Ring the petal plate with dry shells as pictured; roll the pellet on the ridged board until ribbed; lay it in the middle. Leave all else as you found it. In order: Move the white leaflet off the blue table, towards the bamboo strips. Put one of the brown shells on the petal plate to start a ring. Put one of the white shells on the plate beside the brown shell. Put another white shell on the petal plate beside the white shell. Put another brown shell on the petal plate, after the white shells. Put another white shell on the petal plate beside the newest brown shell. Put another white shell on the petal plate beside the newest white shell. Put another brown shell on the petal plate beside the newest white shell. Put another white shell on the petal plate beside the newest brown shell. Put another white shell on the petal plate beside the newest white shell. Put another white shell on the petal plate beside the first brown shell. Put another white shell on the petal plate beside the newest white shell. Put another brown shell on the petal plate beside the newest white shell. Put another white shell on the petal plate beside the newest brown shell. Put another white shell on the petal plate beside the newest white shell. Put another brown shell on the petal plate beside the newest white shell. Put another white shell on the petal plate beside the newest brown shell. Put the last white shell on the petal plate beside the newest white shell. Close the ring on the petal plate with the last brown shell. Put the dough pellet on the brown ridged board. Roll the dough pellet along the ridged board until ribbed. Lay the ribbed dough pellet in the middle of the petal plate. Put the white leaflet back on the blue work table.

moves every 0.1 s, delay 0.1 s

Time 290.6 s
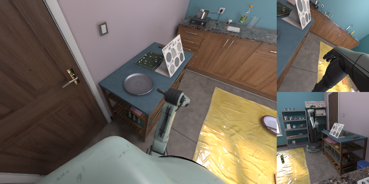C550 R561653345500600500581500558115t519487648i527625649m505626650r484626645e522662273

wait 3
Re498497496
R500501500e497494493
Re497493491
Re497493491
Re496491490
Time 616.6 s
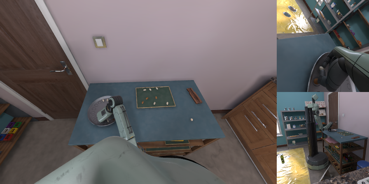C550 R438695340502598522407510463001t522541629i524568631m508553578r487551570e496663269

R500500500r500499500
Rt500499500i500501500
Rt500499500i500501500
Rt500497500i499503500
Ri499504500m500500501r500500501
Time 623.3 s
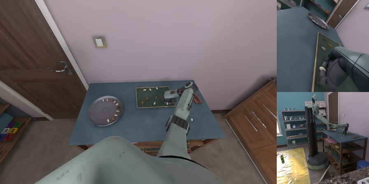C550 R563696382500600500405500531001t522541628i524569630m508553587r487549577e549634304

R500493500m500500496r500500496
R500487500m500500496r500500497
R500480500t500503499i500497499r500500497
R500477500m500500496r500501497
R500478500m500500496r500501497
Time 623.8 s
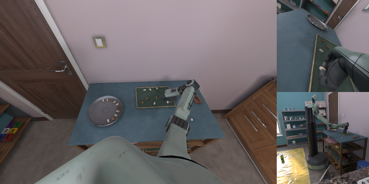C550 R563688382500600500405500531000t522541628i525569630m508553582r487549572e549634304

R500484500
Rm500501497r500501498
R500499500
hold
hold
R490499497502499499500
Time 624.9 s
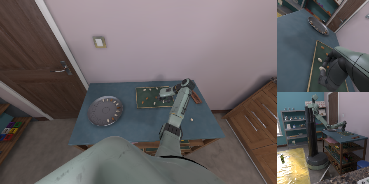C550 R546683377505600508404502527001t522541628i524569630m508554578r487550569e536649293

R449501483502496498500
R448500483502496499500
R448500483501496499500
R448500483501496499500
R448501483501496499500
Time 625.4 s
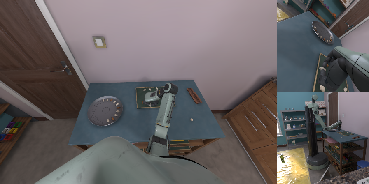C550 R518683367508599513402506520001t522541628i524569630m508554578r487550569e521658282

R449501483500496499500
R449500483500496500500
R448500484500496500500
R448500484499496499500
R449501483498496499500
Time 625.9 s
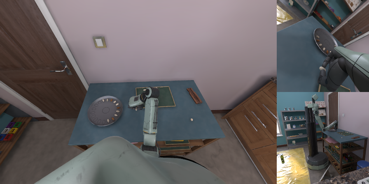C550 R489683358510598514401508513001t522541628i524569630m508554578r487550569e510662274

R449500483498496500500
R449500483498496500500
R449500483498496499500i501496498
R448500483498496499500
R449500484497496500500
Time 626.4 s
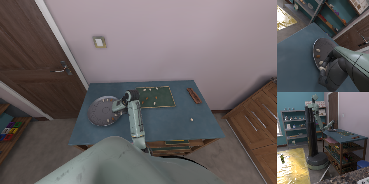C550 R460683348513599511401512505001t522541628i525569630m508554577r487550569e500663272

R450501484496496500500
R452504485496496500500
R456508486496496500500
R468512490495497500500
R479514494494499500500
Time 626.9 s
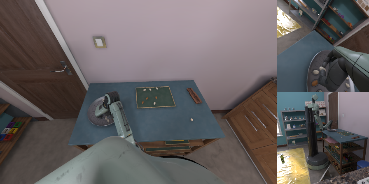C550 R433686339515599504401515496001t522541628i525568630m508554577r487550569e491661274

R490517498
R498519499
R501516499
R501510500t500502500i500497499
Rt500501500i500499500
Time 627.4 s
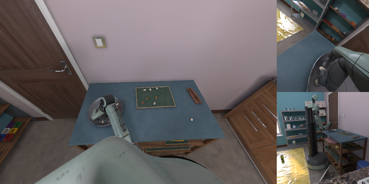C550 R430694338514599500401514496001t522541628i525568630m508554577r487550569e491661272

Rt500499500i500501500
R500500500
Rt500499499
Rt500499500i500501500
Rt500497500i500503500
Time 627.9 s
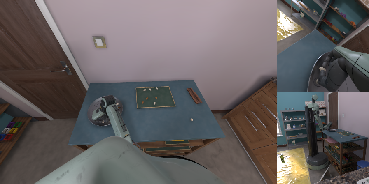C550 R430695338514599501401514496002t522540628i525570630m508554577r487550569e491661272

Rt500498500i499504500m500499504r500499504
Rt500499500m500499508r500499506
Ri499502500m500499509r500498507
Rm500500507r500499506
Rm500499504
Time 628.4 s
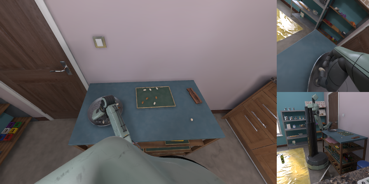C550 R430695338514599501401514496006t522538628i524574630m508552586r487549576e491661272

Rm500500503r500500503
hold
hold
R500495500
R500490500
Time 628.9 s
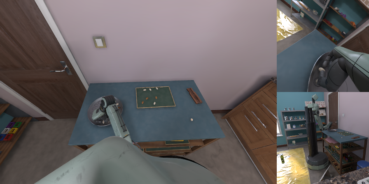C550 R430694338514599501401514496006t522538628i524574630m508552589r487548580e491661272

R500483500
R502477501
R509477505
R518480510499502501500t500498500i499502500
R529484517499504502500t500497500i499503500
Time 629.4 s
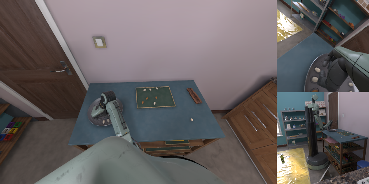C550 R434683340513599500401513497006t522538628i524575630m508552589r487548580e491659276

R539488524500505502500
R545494526500506502500i500502500
R547499527500506502500
R546501527500506501500
R546500527500506501500
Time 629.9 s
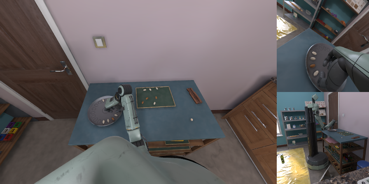C550 R458680354508600499401509508010t522535628i524578630m508552589r487548580e500658282

R546499527500506502500
R547500527501506502500
R547500526501506501500
R547499527501507501500
R546500527501507502500
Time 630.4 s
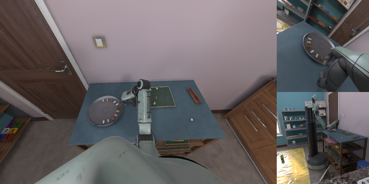C550 R484680369504600499402504520010t522535628i524578630m508552589r487548580e511655290

R545500527501506502500
R544500525501505501500
R539499522501505501500
R529499517501504501500
R519499511501503500500
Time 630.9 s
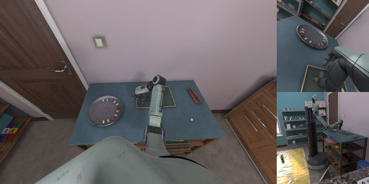C550 R506680382500600499404500529010t522535628i524578630m508552589r487548580e521648298

R509500505
hold
hold
R500515500
R500530500
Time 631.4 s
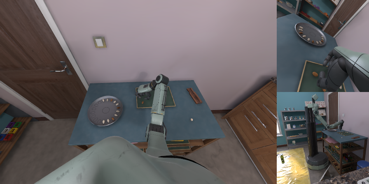C550 R508683384500600500405500531010t522535628i524578630m508552589r487548580e522648299

R500533500500499500500
R500528500
R500520499
R500511499
R500504500
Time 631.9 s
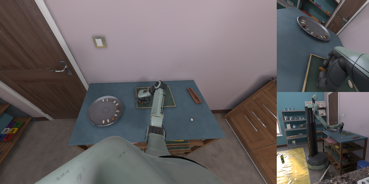C550 R508696384500600500405500530010t522535628i524578630m508552589r487548580e522650297

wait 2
Rt500501500i499499501
Rt500505500i500496501
hold
Ri500496500
Ri500495500
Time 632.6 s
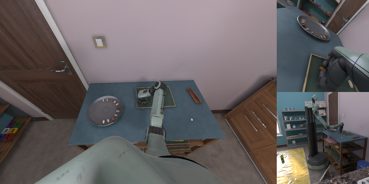C550 R508696384500600500405500530004t522539628i524574630m508552589r487548580e522650297

hold
Rt500501500i500496501
Rt500503500i500497501
Rt500499500i500500501
Rt500501499i500499499m500500498r500500498
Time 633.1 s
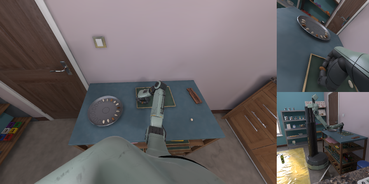C550 R508696384500600500405500530001t522541629i524570631m508552589r487548580e522650297

Rt501502498i501498498m500500496r500500496
R500496499t501504499i501496499
R500490499t501503499m500500496r500500496
R500482500m500500496r500500497
R500477500t500504499i500497499m500500496r500500497
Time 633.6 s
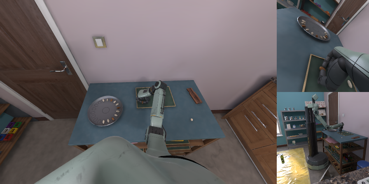C550 R508693384500600500405500530000t522541628i525569630m508553585r487548575e522649297

R500477501m500500496r500500497
R500481500m500500496r500501497
R500489500
hold
Ri501496498m500501499r500501498
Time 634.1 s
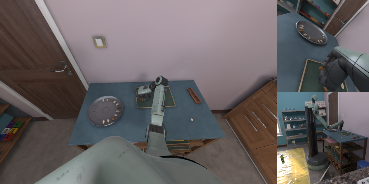C550 R508684384500600500405500530000t522542629i524569631m508553579r487549571e522648298

hold
R499499499
R492498495
R482498491500500499500
R470499485
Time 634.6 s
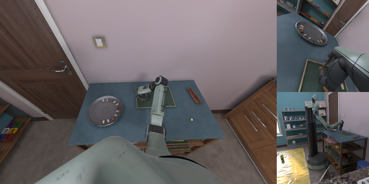C550 R505683382500600500405500530000t522541629i525569631m508554578r487550569e520650297

R461499480499500498500
R457499478
R455500477499500498500
R454501477
R454500477499499499500
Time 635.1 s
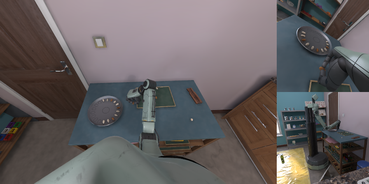C550 R483683371505600499405505530000t522541629i525569630m508554578r487550569e509656287

R455500476499500498500
R454500476499500498500
R454500476
R455500477499500499500
R455500477499500499500
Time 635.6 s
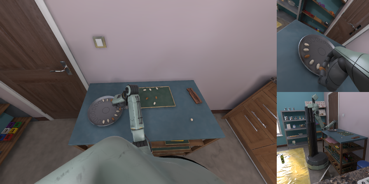C550 R458683358508600498405509530000t522541629i525569630m508554578r487550569e500660279

R454500477499500499500
R455501477499500498500
R455501477
R457504478500500499500
R462508480
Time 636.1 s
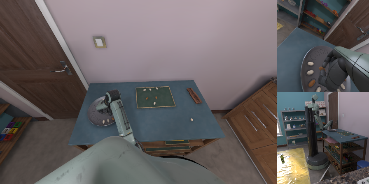C550 R433683345512599497405513530000t522541629i525569630m508554578r487550569e490660274

R472511485499500500500
R482514491499500500500
R491517496
R498518498
R500515500
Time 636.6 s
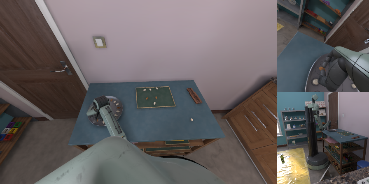C550 R421691339514599495406515530000t522541629i525569630m508554578r487550569e488661270

R500510500t500503499i500497499
R501505500t500501500i500499500
R501502500t500499500i500501500
R500500500
Rt500499500i500501500
